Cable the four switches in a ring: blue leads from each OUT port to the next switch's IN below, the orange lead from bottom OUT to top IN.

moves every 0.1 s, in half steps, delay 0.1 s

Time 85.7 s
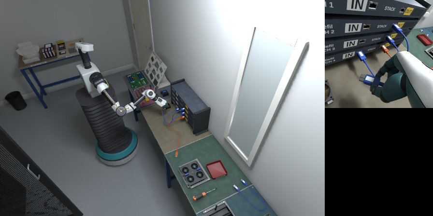C545 R486859614521596519584492446007t517531624i515561625m507545563r490543556l478542551e384838583

R539494486525554487500
R545498491525552487500t501516495i502485495
R554502497525552484500t501510497i502490497
R554502508518542486500t501512497i502489497
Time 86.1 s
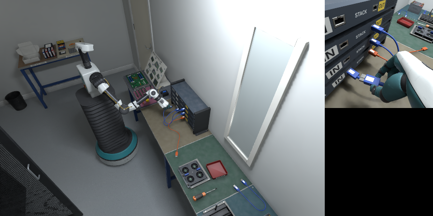C545 R496859611539589523556497417007t517531624i515561625m507545563r490543556l478542551e388842596

R549502514509526489500t501514496i502487496
R533502513504512493500t501516496i502485495
R512500508t501513496i502486495
R499496502t501511497i502488496
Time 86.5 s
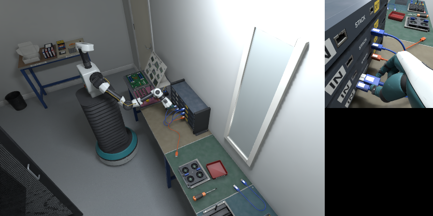C545 R506860613548585522541501409007t517531625i515562626m507545563r490543556l478542551e395842610

Rt500508498i501491497
hold
hold
R509496508495498496500m500500501r500500501
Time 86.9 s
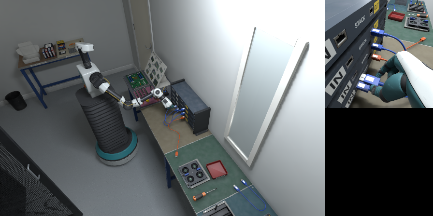C545 R506860613549584522541500409008t517531625i515562625m507545563r490543556l478542551e395842611

R518496516494496492500
R518496516495498493500
R513494509497500497500
R507496504
